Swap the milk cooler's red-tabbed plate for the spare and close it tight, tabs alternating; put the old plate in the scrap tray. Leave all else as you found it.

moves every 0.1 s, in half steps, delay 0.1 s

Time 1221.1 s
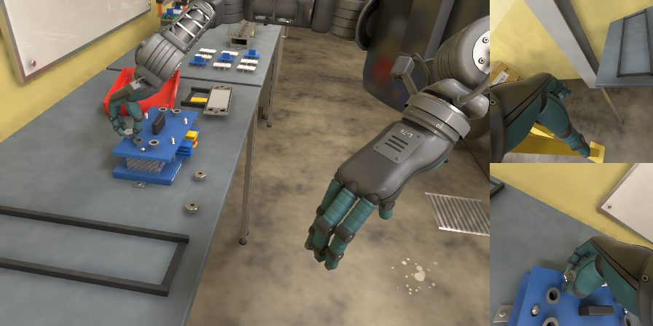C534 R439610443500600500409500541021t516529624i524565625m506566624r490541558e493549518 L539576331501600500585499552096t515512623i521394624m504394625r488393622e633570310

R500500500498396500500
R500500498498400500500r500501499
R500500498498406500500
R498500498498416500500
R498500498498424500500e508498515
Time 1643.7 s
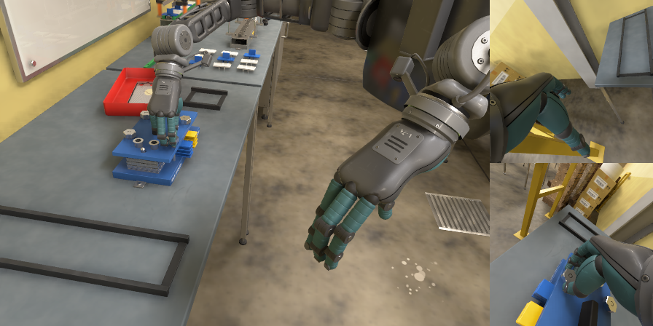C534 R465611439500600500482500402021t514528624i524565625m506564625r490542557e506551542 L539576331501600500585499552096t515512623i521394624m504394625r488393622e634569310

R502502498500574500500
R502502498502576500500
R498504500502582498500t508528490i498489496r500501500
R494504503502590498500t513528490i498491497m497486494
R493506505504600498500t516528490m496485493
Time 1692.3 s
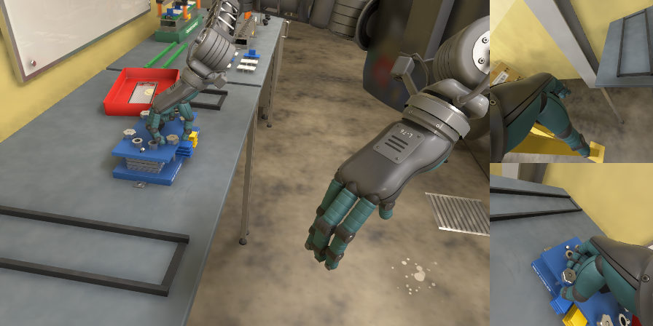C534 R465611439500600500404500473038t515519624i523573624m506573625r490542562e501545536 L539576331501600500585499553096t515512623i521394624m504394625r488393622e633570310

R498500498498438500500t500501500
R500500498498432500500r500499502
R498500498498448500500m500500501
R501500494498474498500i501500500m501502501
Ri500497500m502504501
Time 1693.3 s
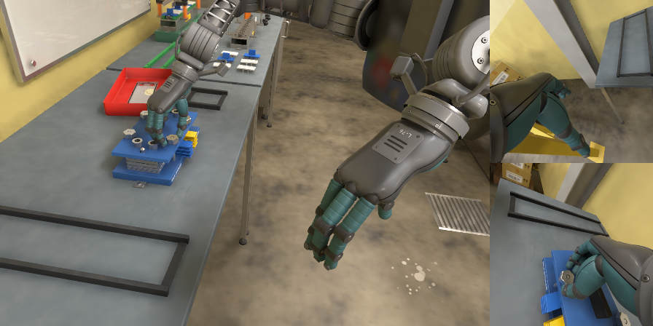C534 R464610439499600499428499431030t515524625i524571625m506567625r490540566e507547543 L539576331501600500585499553096t515512623i521394624m504394625r488393622e633570310

Rt500499500i500495500m500495500
Ri500495500m500495500
Ri500495500m500499501
Rt500504500i500499500m500500499
Rt501511498i499496499m500497499r500500498
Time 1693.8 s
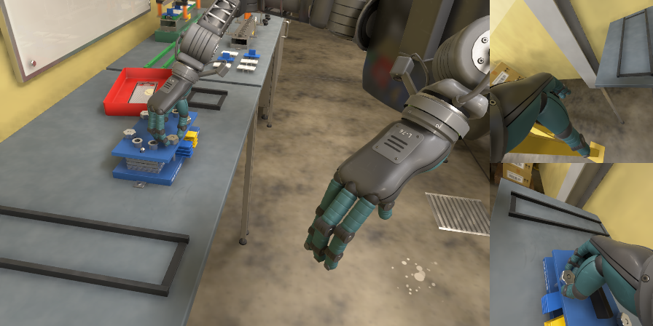C534 R464610439500600499428500431025t515524625i524565626m506562625r490540566e507547543 L539576331501600500585499553096t515512623i521394624m504394625r488393622e633570310

Rt502520495i498492497m500493497r500500497
Rt502523493i498489496m500490496
Rt502521493r500500497
Rt502522493i498487496m499489495r500500497
Rm499489496
Rt503521494r500500497
hold
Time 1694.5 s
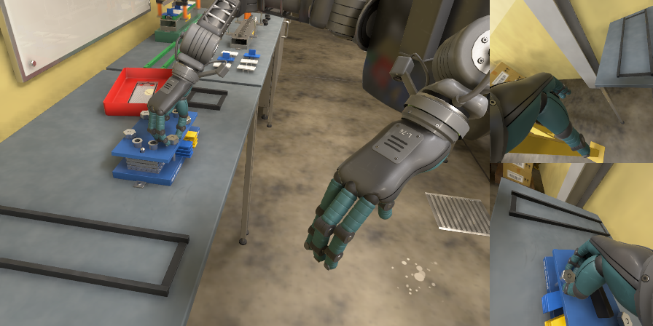C534 R464611439500600500428500431021t514527624i523564625m506561624r490540561e507547543 L539576331501600500585499553096t515512623i521394624m504394625r488393622e633570310

Rr500501497
R502502500500510500500t506534487i498482494m500484493e497492492
R504502500502524500500t506539483i497479492m499482491
R504502500502542500500t507540482i497478492m499481491r500501499
R506502497502556500500i496477491
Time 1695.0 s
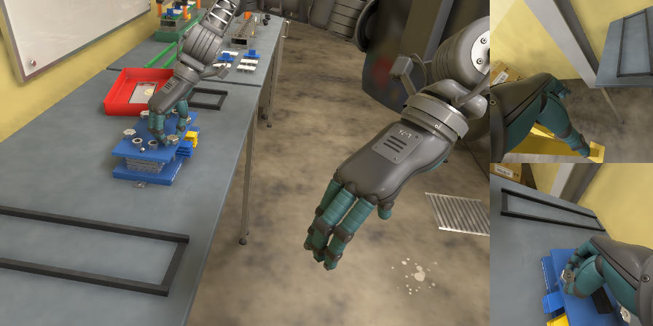C534 R464611440500600500420500440018t513528624i524564625m504559624r490541557e506546542 L539576331501600500585499553096t515512623i521394624m504394625r488393622e633571310

R504502498500564500500r500501499
R503502496500566500500
R502502498502566500500t511539482r499501499e469490443
R502502498502562500500
R503500492500544500500t516535483i496477490m500488493
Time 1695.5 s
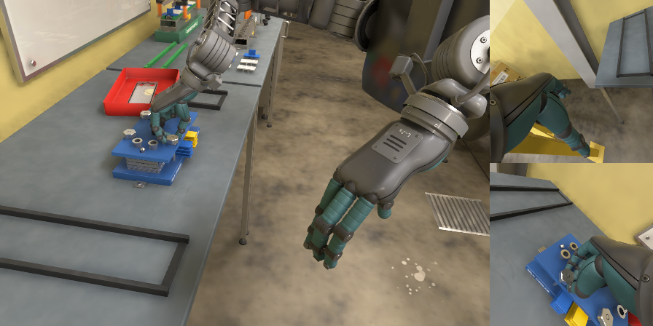C534 R464611441500600500400500493010t507533622i524563625m505552622r490543556e500545533 L539576332501600500585499552096t515512623i521394624m504394625r488393622e633570310

R503500488500520500500i496475490m500493496
R504498485t514533484i497477492m500490496
hold
Rm500489495
Rt512524489i499483493m498492496r501500501
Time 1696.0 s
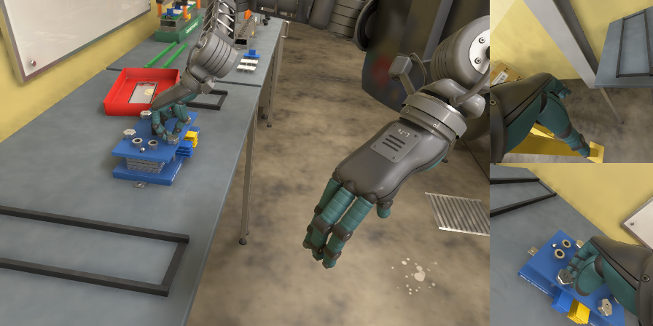C534 R463611441500600501400500508000t506541620i521559625m508550622r489543556e498544528 L538576332500600500585499552096t515512623i521394624m504394625r488393622e633570310

Rt510505499i501497498m499505500r501498505
Rt510484504i503511500m501521503r500499505
Rt509477504i502516500m500523503r500497507
Rt511473504i501516500m500519503r500499506
Rt512482501i501513500
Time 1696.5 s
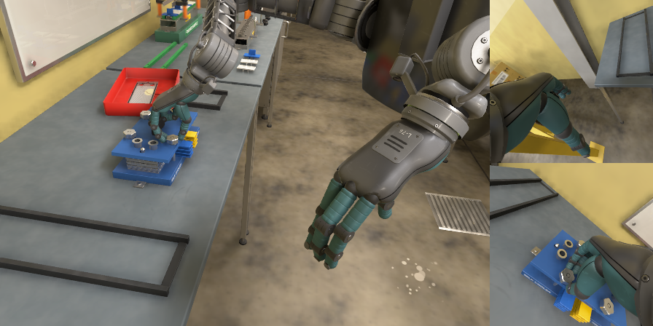C534 R465611439500600500400500507031t511524624i524571625m507570625r490540563e498544528 L539576331501600500585499553096t515512623i521394624m504394625r488393622e633570310

Rt503495500i500506500
Rt499502500i500499500r500500501
R500496500i500496500m499501500
R500488498t498503500i500499500m499499500
R500480500500482500500t500502500
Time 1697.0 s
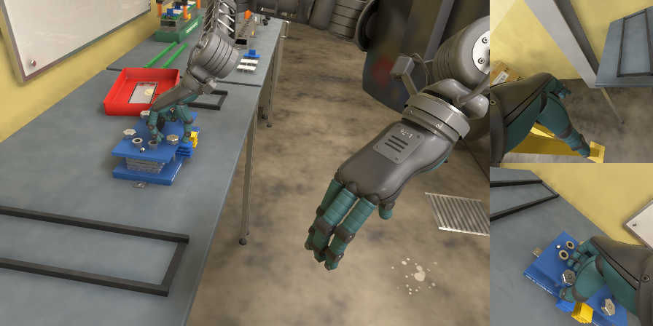C534 R465610439500600500400500507044t515517624i524577625m506575625r490540566e497544527 L539576331501600500585499553096t515512623i521394624m504394625r488393622e633570310

R498478502500454500500t500508499i500498500m500496499r500500499e521496540
R498484502498430500500t500503500i500496500m500499500r500500501e534498562
R500492500498414498500t500507499m500496499r500500499
R500498500498432500500t500498500i500501500m501500500r500500501
R498498500498468500500i500499500m500501500
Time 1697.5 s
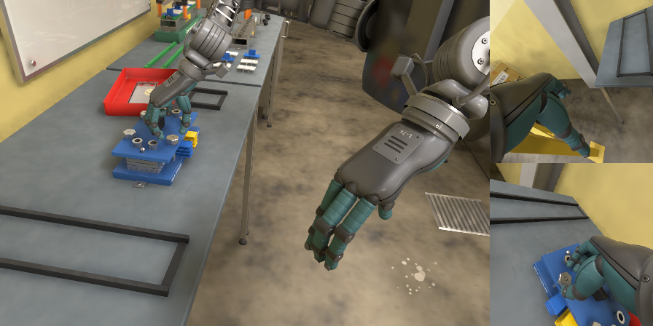C534 R464606439501600501411501455034t515523624i524574625m506572625r490540566e503544538 L539576331501600500585499553096t515512623i521394624m504394625r488393622e633571310

R500500500498492500500
hold
hold
R498484502500494500500t500503500m500499500r500500499
R495458505500484500500t501510499i499496500m500495499r500500497
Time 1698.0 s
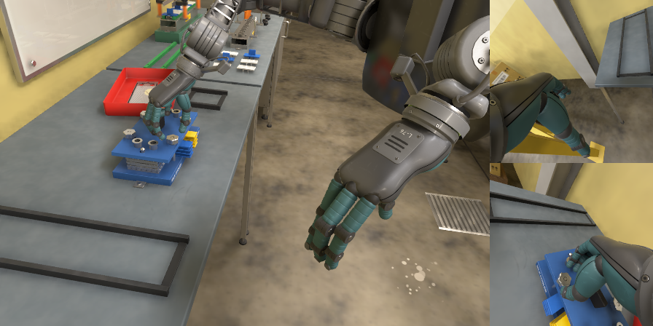C534 R464606439500600500414500448038t515521624i524573625m506573625r490540567e505545541 L539576331501600500585499553096t515512623i521394624m504394625r488393622e633571310

R486454518500468500500t500505500i500498500m500498500r500500499
R476472533500450498500t500497500i500501500m500501500r500500501
R469488540498438498500t499494501
R469496540498434500500r500500501
R470500538498432502500
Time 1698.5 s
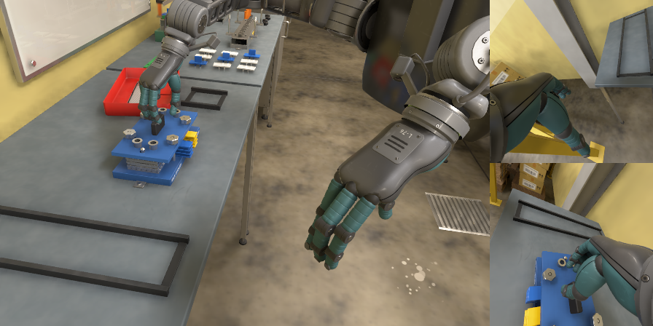C534 R459599446501600500442501419036t515522624i524573625m506573625r490540566e510546548 L539576331501600500585499552096t515512623i521394624m504394625r488393622e633571310

R472502536498430502500
R472502536500428500500
R472500536500426500500e476490471
R472500536498420502500
R470500538498418502500
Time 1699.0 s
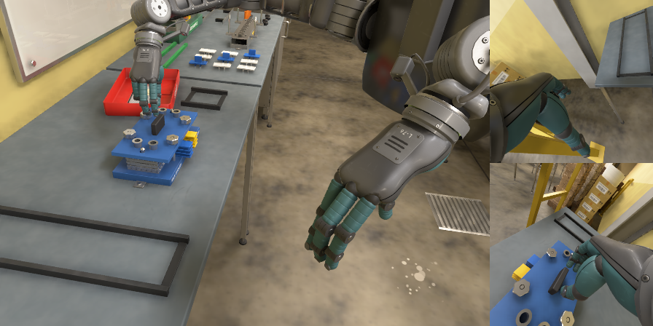C534 R451599456501600500503500400037t515521624i524573625m506573625r490540566e509546546 L539576331501600500585499553096t515512623i521394624m504394625r488393622e633571310

R469504540500416500500
R467508540500418500500
R467520542500420502500
R474530535500430502500e466506432
R484534520502450502500e475504447
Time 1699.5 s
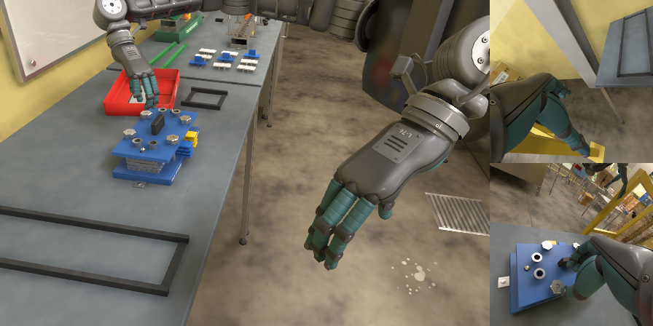C534 R443602467500600499570499429037t515521624i524573625m506573625r490540566e499547531 L539576331501600500585500553096t515512623i521394624m504394625r488393622e633571310

R493528509502472502500e486506469
R498514504502488500500e496500486
R500504502e500500496
hold
hold
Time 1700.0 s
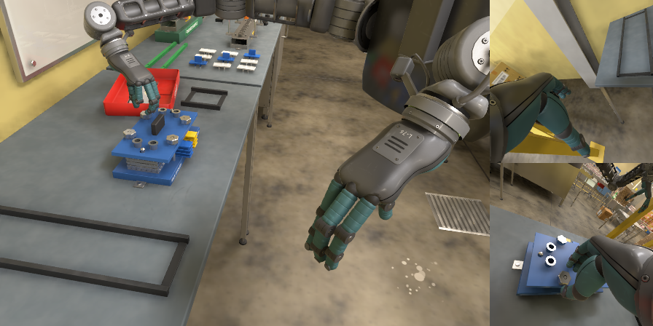C534 R442606469500600500582500443037t515521624i524573625m506573625r490540566e495548523 L539576331501600500585499553096t515512623i521394624m504394625r488393622e633571310

R504512500
R506524499
R504526500
R500520498
hold
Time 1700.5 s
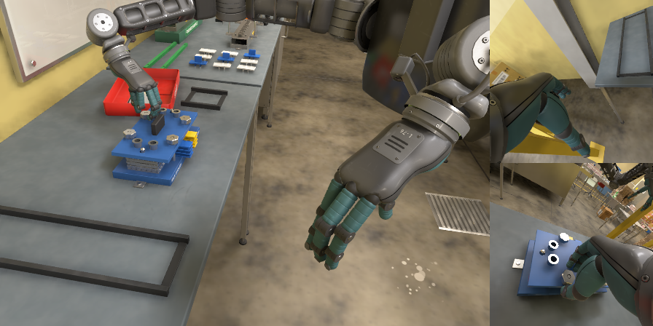C534 R443610469500600500582500443037t515521624i524573625m506573625r490540566e495549523 L539576331501600500585499553096t515512623i521394624m504394625r488393622e633571310

R500504500
hold
Rt500506500i500496500m500496500
hold
Rm500496500
Rt500505500i500496500m500496500
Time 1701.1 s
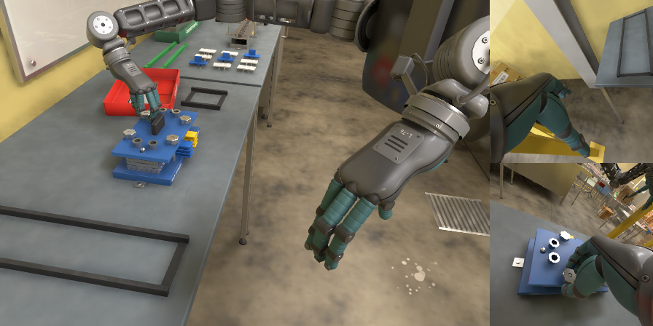C534 R443611468500600500582500443029t515526624i524570625m506569625r490540566e495550523 L539576331501600500585499553096t515512623i521394624m504394625r488393622e633571310

Rt500504500i500496500m500496500
Rt500499500m500496500
Ri500501500m500496500
Rm500498500
Rt501512497i499495499m500497499r500500499
Rt502520495i499491498m500494497r500500497
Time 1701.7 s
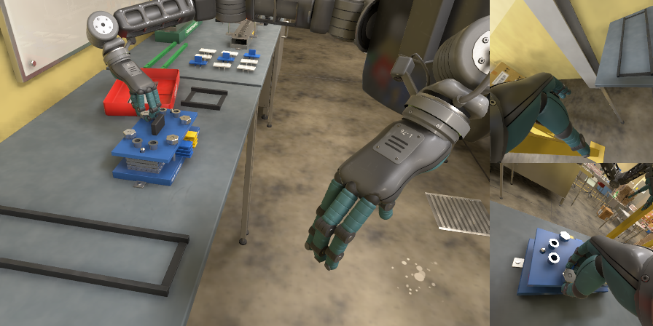C534 R443611468500600500582500443026t515526625i524569625m506565625r490540566e495550523 L539576331501600500585499553096t515512623i521394624m504394625r488393622e633571310

R500500500500522502500t501514497i499493499m500496498
R500500500500562500500t501515496i499493498m500494497r500500497
R500500502500592500500t502517495i499491498m500493497r500500497e542496584
R502500502500602500500t503520494i499490497m500492497
R502500500500602500500t505522493i498489497m500491497r500500497
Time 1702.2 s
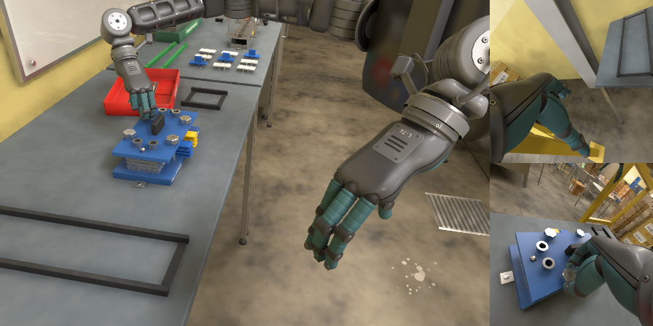C534 R442611469500600501546501411021t513529624i524567625m506564624r490540562e500549533 L539576331501600500585499552096t515512623i521394624m504394625r488393622e633570310

R504500498498600500500t506524491i498488496m500490496r500500497
R504500498498596500500t506526490i498488496
R503500496498586500500r500501497
R503500494498578498500
R503500494500576500500t508526490
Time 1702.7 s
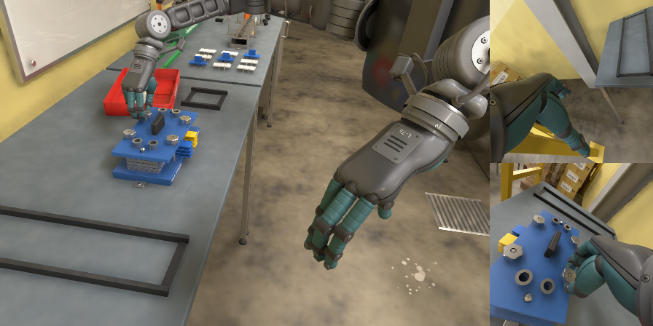C534 R442611469500600501463501407020t512530624i524566625m506563624r490541558e513550551 L539576332501600500585499552096t515512623i521394624m504394625r488393622e633570310

R503500494500574500500r500501499
R503502492500574500500
R503502492500576500500
R503502492500578500500t509526491r500501499
R503502492500582500500e475490477 Le498500500
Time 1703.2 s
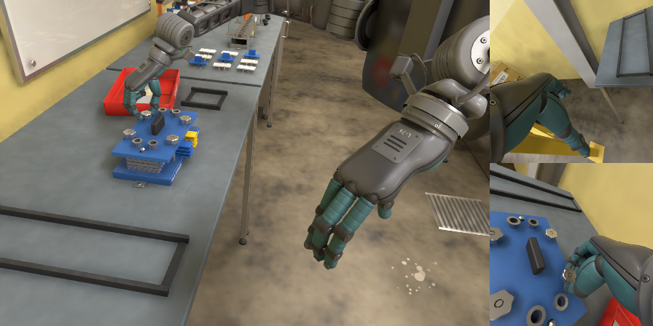C534 R442611470501600500412501452020t512529624i524565625m506563624r490542556e517550555 L539576332501600500585499552096t515512623i521394624m504394625r488393622e633570310

R501502492502590500500e461484460
R501502492502600500500t510527490e449482446
R499502492502604500500e441486430
R497502492504604502500e440486421
R497502494504604502500t516526490i497488497m499490496e443484414
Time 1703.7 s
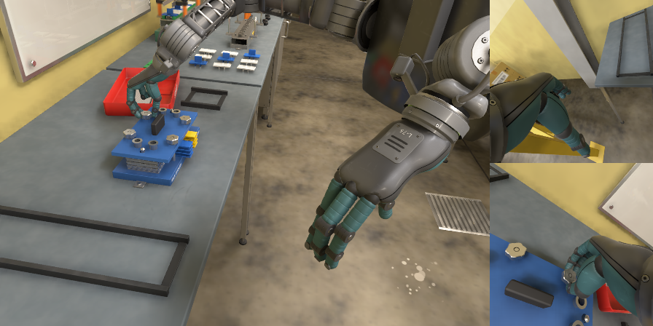C534 R443611470501600499406501535018t507531623i525565624m507563624r490543555e507547544 L539576332501600500585499553096t515512623i521394624m504394625r488393622e633570310

R497500490502604502500t518525491m499492497
R493498489502604502500t520524491i497487496m499494498
R490498487502588502500t511522492i498487496m500494498
R491496489502550500500
R493496491500518500500
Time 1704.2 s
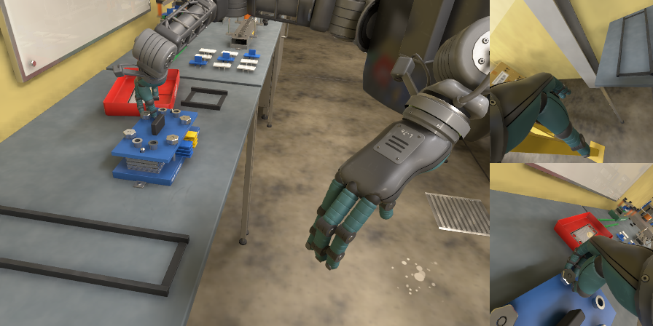C534 R443612470500600500464500593009t500538620i526565625m506559623r490543555e496546525 L539576332501600500585499553096t515512623i521394624m504394625r488393622e633571310

Rt517520494i496486496m500491497
hold
Rt517517495i496487496m500492497r500500501
Rt515504500i498495498m500500499r500499504
Rt514487504i498505500m500510502r500498508
Rt513479504i499510500m500515502r500499507
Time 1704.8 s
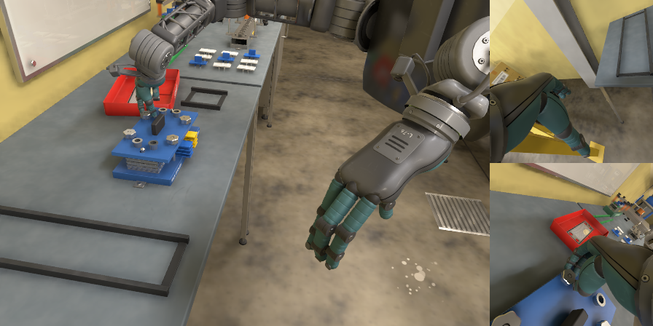C534 R443612469500600500467500594009t500539620i526565625m506561623r490542558e495547523 L539576332501600500585499552096t515512623i521394624m504394625r488393622e633571310

Rt513480503i499511500m500515502r500499506
Rt511485501i499508500m500512501r500499504
Rt504495501i499502500m500508500
Rt501500500
R500500500t498503500
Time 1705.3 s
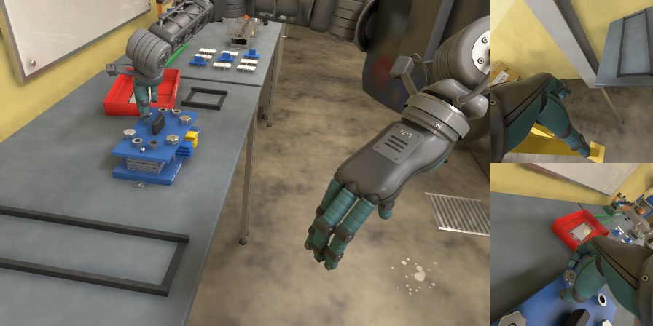C534 R443611468500600500467500594047t517515625i524576625m506579625r490540566e495547522 L539576331501600500585499553096t515512623i521394624m504394625r488393622e633571310

R500492500t499503500m500503500
R500484500t500510499i500496500m500496500r500500499
R502478500t501518497i499492499m500491499r500500497e500486498
R504480500500486500500t500501500i500498500m500498500r500501500
R502488500500448500500t499496501m500499500r500500501
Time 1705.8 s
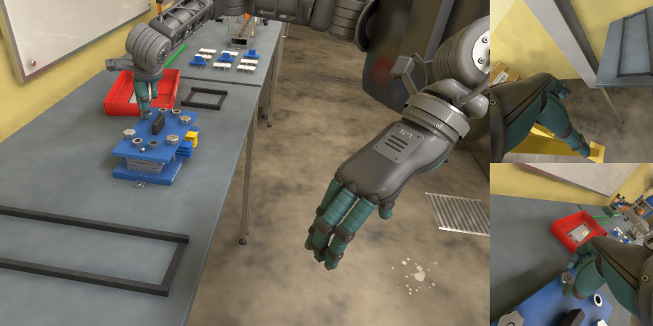C534 R443608468500600500466500594028t516529623i523570625m506575625r490540564e495545523 L539576331501600500585499552096t515512623i521394624m504394625r488393622e633571310

R502498502500416498500t499491502m500498501
R502500502498402498500
R500502500498402500500t500498500
R500500498498402500500e552508578
R502500498498400500500
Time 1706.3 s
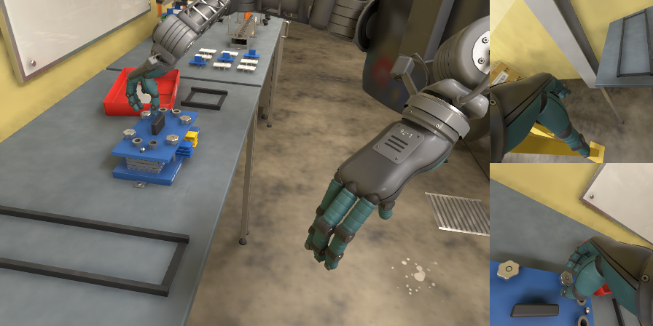C534 R443607468501600500410500543036t515521625i524572625m506573626r490540566e503546538 L539576331501600500585499552096t515512623i521394624m504394625r488393622e633570310

R500498500496400500500
R500500502496404500500
R500500500496408500500
R498498500498412500500
R496498500498418500500
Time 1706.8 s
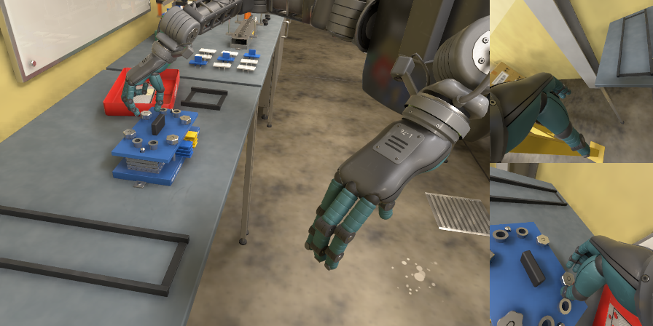C534 R443607468501600501409501458037t515521624i524572625m506573626r490540566e516550553 L539576331501600500585499553096t515512623i521394624m504394625r488393622e633571310

R498498500498422500500
R498504500498438502500
R498514500498468502500
R500522500
R502520500
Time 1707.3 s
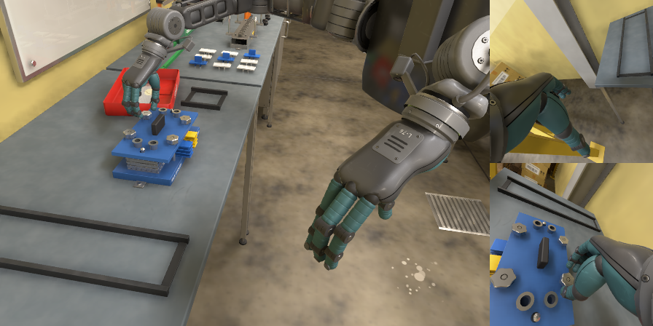C534 R443609468500600500441500419037t515521624i524572625m506573626r490540566e517550555 L539576331501600500585499553096t515512623i521394624m504394625r488393622e633571310

R500514502
hold
hold
Rt500505500i500495500m500495500
Rm500494500
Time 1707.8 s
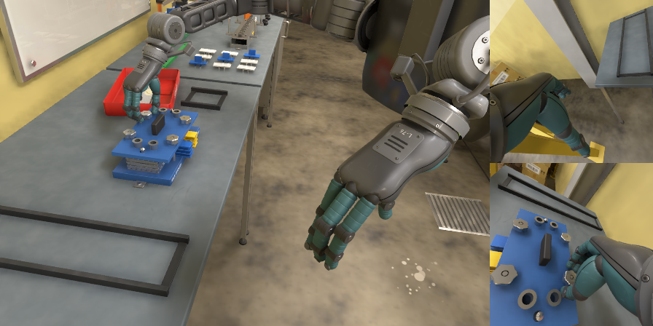C534 R443611468500600500441500419037t515521624i524572625m506572626r490540566e517551554 L539576331501600500585499553096t515512623i521394624m504394625r488393622e633571310

Rt500505500i500495500m500494500
Rt500505500i500495500m500494500
Rt500501500i500495500m500494500
Rt500499500i500495500m500499499
Ri500494500
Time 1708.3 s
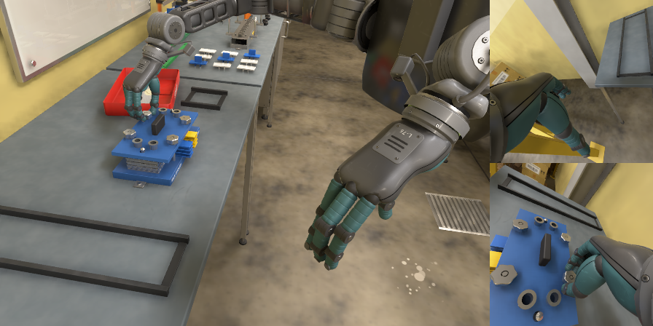C534 R443611468500600500441500419025t515525625i524564626m506565626r490540566e517551554 L539576331501600500585499553096t515512623i521394624m504394625r488393622e633571310

Rt500506499i500498499m500496498
Rt501515497i499496498m500491498r500500498
Rt501519495i498493497m500489497r500500497
Ri498492497
Rr500500497
Rr500500497
R500500500i499492498
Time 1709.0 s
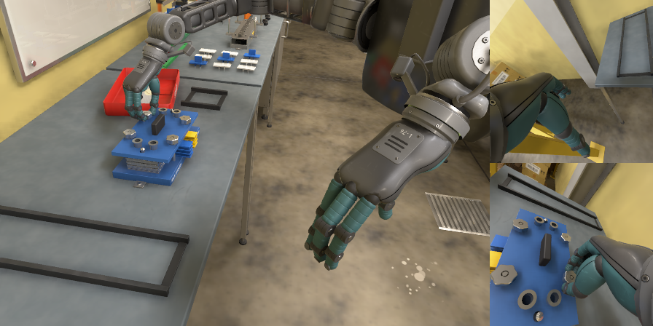C534 R443611468500600500441500419022t515527624i523563625m507565626r490540563e517551554 L539576331501600500585499553096t515512623i521394624m504394625r488393622e633571310

Rr500500497
Rt501519494i499491497m499488495
R498500502500512500500t502528490i498487495m499484493r500501497
R497502504500530498500t503529489i498486495m499483492
R498502504500548498500t503530489r500501498
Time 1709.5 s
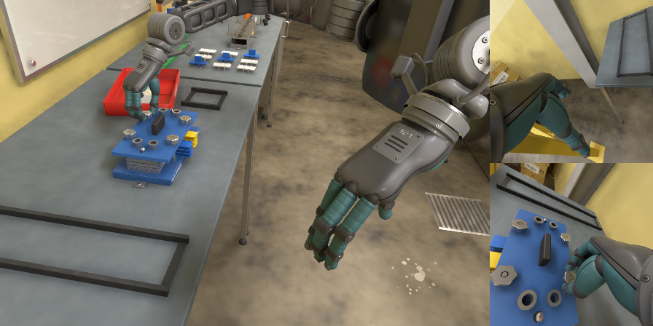C534 R443611468500600500439500421021t515527624i524562625m506564625r490540558e517551554 L539576331501600500585499553096t515512623i521394624m504394625r488393622e633571310

R498502504502560500500t504533487i497485495m499482492r500501499
R500502502502566500500t507536484i496483493m498480490r500501499
R498502502502566500500t510540482i496482493m498477489r500501499e484490486 Le500502500
R497502504502564500500t514540482r500501499
R497502506502560500500t518539482
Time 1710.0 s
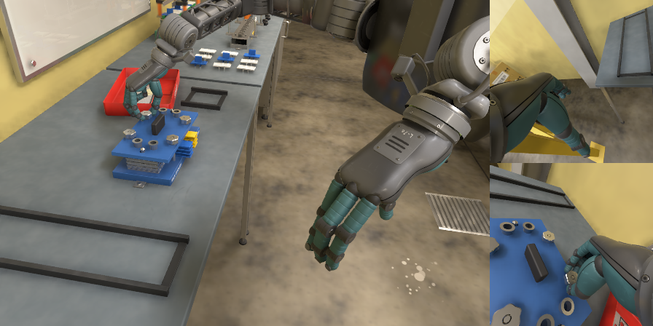C534 R443611468500600499408500461019t505528623i524559624m507565625r490542556e516550554 L539576331501600500585499553096t515512623i521394624m504394625r488393622e633571310

R499502506502540500500t521540482i496486494m495475488
Rt523540481i496484493m493475487
hold
Rt522539481i495481492m497479489
Rt522537483i495482493
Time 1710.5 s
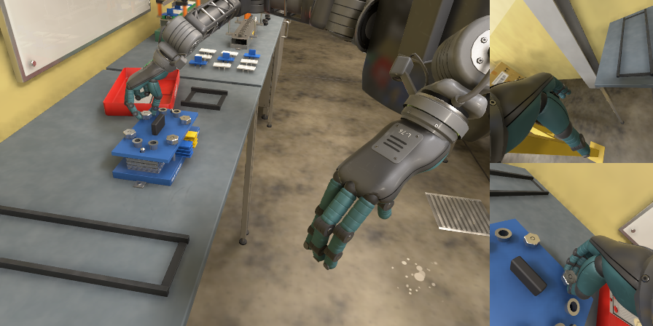C534 R442611469499600500401499489017t506529623i526561625m509562625r490543556e513549551 L539576332501600500585499552096t515512623i521394624m504394625r488393622e632571310

R504500498500488498500t523534485i495484494m496481490
R502500498500472498500t523531488i495486495m498483492
R502502498500464500500t521529489m499486493
R503502496500464500500t515523492i496487495m500492496
R505500489498474498500t501509498i500493498m500502501
